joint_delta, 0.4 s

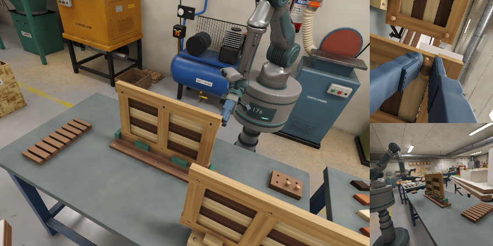R joints 26 40 139 -25 -80 91, 582 -151 1053, 99 -2 -15, 15 -1 99, 14. Torso joints 255. Base. Camera 1249 -82 1535, -74 -24 -63, -39 92 10

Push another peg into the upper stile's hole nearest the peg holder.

R526543466485381491486 B500500500
